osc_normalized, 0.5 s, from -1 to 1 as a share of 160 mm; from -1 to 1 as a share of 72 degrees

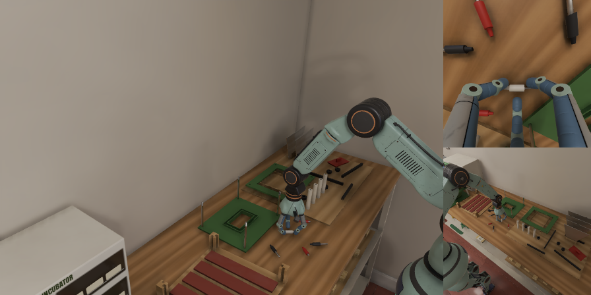R 508 -38 842, -1 0 -100, 99 12 0, 36, tips 0 -26 147, 23 13 146, -23 13 147. Base. Camera 68 1031 1739, 53 -73 -44, -80 -60 2

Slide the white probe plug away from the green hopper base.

[-0.002, 0.002, -0.036, 0.000, 0.000, 0.000, 0.62, 0.000, 0.031, 0.000, -0.030, -0.014, 0.000, 0.036, -0.017, 0.005, 0.000, 0.000, 0.000]
